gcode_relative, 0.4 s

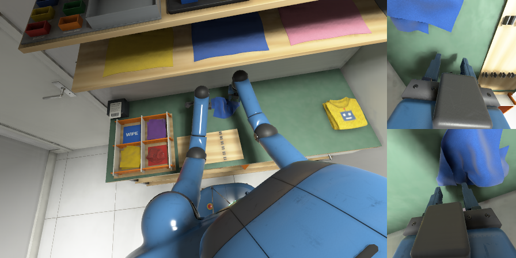R 696 -109 58, 6 1 -100, 29 96 2, 50. L 621 94 64, 0 0 -100, -99 17 0, 50. Base. Camera 112 103 1044, 39 6 -92, -10 -99 -11

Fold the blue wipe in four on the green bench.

T1 G91 G1 X-11.6 Y2.0 Z-7.7 A-0.6 B2.0 C3.0 S49.7
